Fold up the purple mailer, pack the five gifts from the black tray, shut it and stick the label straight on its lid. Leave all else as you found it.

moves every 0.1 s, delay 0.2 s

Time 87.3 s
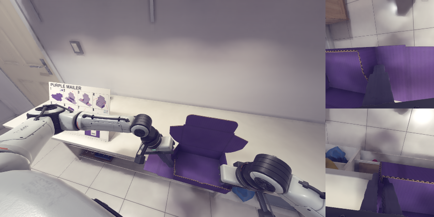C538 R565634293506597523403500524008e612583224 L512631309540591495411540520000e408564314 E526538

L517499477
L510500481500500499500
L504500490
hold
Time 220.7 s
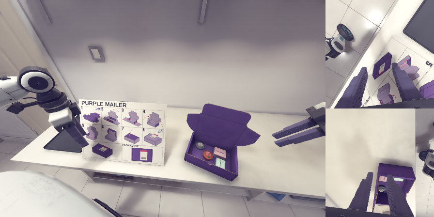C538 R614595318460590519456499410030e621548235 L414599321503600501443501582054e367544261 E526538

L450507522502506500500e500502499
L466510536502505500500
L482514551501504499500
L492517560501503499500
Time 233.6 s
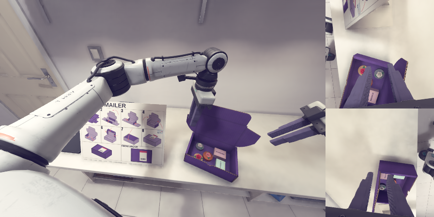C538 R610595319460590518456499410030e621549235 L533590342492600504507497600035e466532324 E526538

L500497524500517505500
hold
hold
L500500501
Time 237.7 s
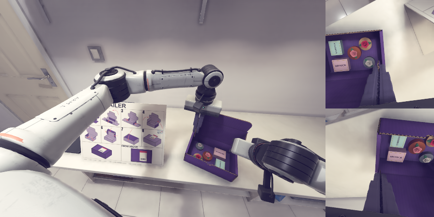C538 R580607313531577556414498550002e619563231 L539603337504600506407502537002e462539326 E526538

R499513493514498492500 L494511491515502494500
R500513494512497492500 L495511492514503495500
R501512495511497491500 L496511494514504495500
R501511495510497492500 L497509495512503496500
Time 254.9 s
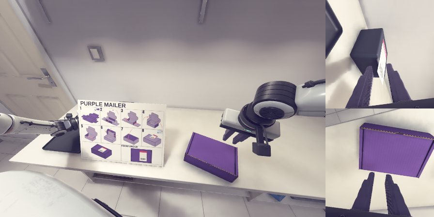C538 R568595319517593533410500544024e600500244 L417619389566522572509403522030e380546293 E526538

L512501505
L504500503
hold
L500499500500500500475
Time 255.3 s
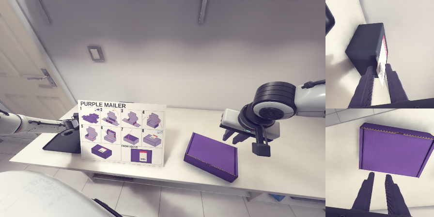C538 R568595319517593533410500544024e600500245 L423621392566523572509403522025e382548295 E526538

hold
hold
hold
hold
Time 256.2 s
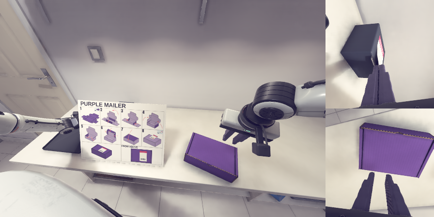C538 R568595319517593533410500544024e600500244 L423617393566522572509403522000e380547293 E526538

L484470514
L487480510
L495492504
L500498501
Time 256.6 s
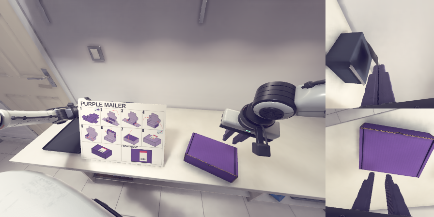C538 R568595319517593533410500544024e600500245 L419604397566523572509403523000e377544289 E526538

hold
L499499500
L489481503503501501500
L477458507506502501500
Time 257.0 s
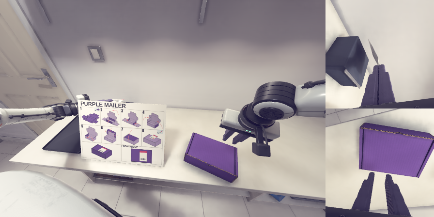C538 R568595319517593533410500544024e600500245 L418602398566523572509403523000e377544288 E526538

L474446507506503501500
L478442506506503500500
L486440504506501498500
L495439501505500497500
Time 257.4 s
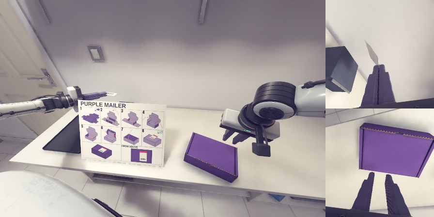C538 R568595319517593533410500544024e600500245 L410586401568519571511402516000e375542285 E526538

L509440497505499496500
L522445494506498495500
L537456491506496495500
L549470488506494495500
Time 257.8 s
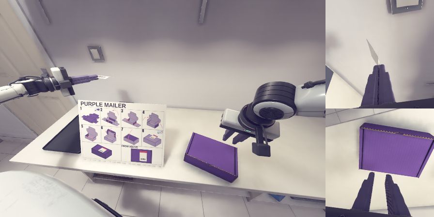C538 R568595319517593533410500544024e600500245 L408560401568511572507401508000e372541279 E526538

L556481486505495496500
L559488485503496497500
L560492485502498498500
L560494485
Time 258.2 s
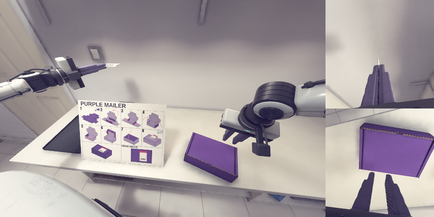C538 R568595319517593533410500544024e600500245 L428545396563500578500400500000e369541271 E526538

L561496484500501500500
L561497483499502501500
L560498482498503501500
L560500482498503501500
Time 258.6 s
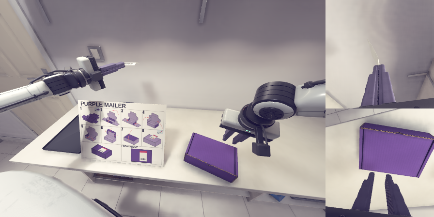C538 R568595319517593533410500544024e600500245 L455542389562498579499400498000e371545275 E526538

L559502480498504502500
L558505477498506502500
L556509473498507502500
L554511470498507502500
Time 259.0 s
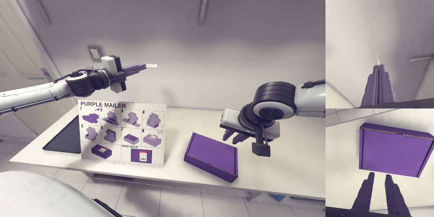C538 R568595319517593533410500544024e600500245 L482541381565501576501400501000e376541287 E526538

L551515467498508501500
L549519465499509501500
L546521463499509502500
L543524462499510502500e527495524
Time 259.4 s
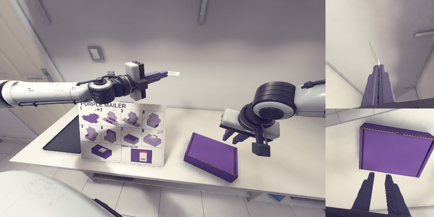C538 R568595319517593533410500544024e600500245 L506547368573505568504400504000e386534301 E526538

L540528462499510502500
L537532462499509501500
L533538463499507500500
L528543465500506500500e534522521
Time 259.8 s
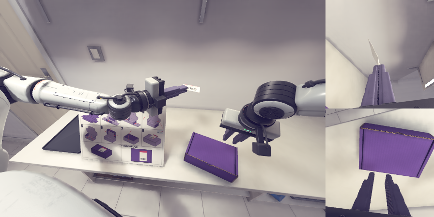C538 R568595319517593533410500544024e600500244 L526557352582508557507400504000e398532312 E526538

Re500499501 L522548468500505499500e533529516
L517553471501503499500e531539511
L514555473501502499500e529544506
L513554473501502498500e529543502
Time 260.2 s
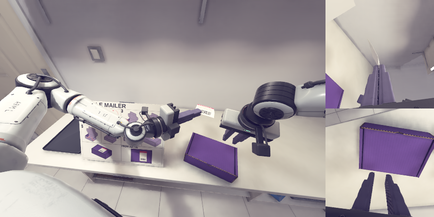C538 R568595319517593533410500544024e600500245 L539577336587508549507400504000e413543321 E526538

L513549475501502497500e529539499
L513542478501501497500
L514537480501501498500
L514532482502501498500
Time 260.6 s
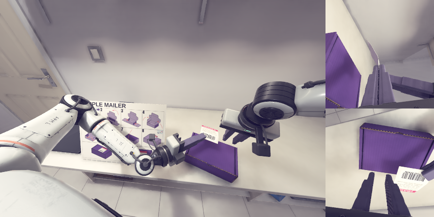C538 R568595319517593533410500544024e600500245 L545600324588504547503400502000e427562323 E526538

L509520489
L503507496500500500500
hold
L500500500
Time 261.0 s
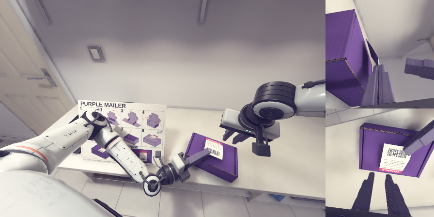C538 R568595319517593533410500544024e600500245 L551613317589500546500400500000e436575319 E526538

R500501501
R498513509 L500503500497500502500
R494528518 L499506500494500504500e500494503
R493536523 L499507501493500505500e500492504
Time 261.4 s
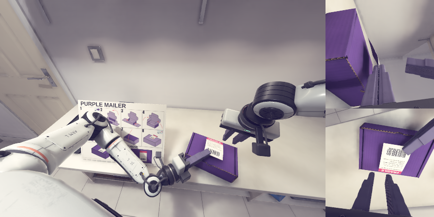C538 R568595319517593533410500544024e600500245 L551613316589500546500400500000e436575319 E526538

R493536524 L499507501492499505500e499493503
R495533520e492528521 L500505500495499503500
R496528514501500500500e499529514 L500502500498500501500
R498524507
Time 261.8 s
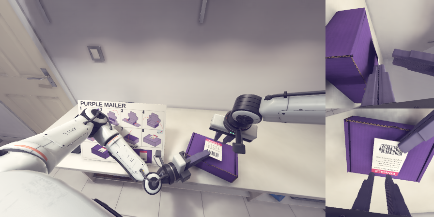C538 R565609328517593533410501544024e595510255 L550616317588511546507401511000e436572320 E526538

R499521502 L500499500500500500514
R500513500 L500499499500500500513
R501505500
L500500499
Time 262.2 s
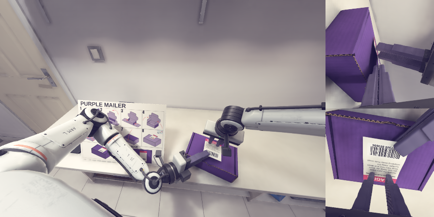C538 R563621332517593533410500545024e594520260 L550617317588513546508401512000e435572320 E526538

hold
L493500497
L484498493
L477497488
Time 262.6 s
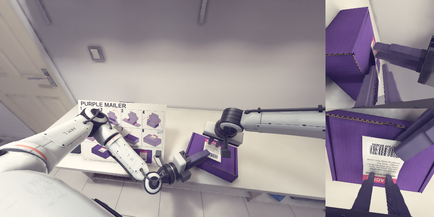C538 R564621332517593534410500544024e594520261 L550617316588513546508401512013e436572321 E526538

L474496487500500500512
L472495485
R502503500 L469493483500500500533e469502490
R500499495 L467493481e465503486
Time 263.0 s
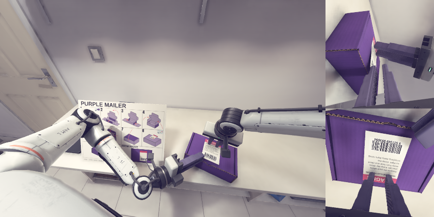C538 R563621332516593533410500544024e594520261 L541615312588513546508401513013e428572319 E526538

R496493489 L468493480e463505481
R492493483 L480495486
R490499479 L493498495
R493506485
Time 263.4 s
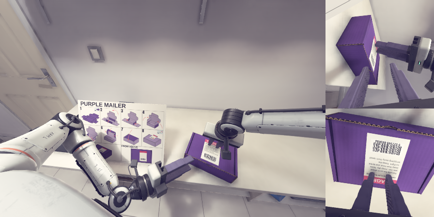C538 R562620330517593533410500544024e594518259 L527612303588513546508401513046e412573313 E526538

R496510492
R498507497
R499503498
R496499494
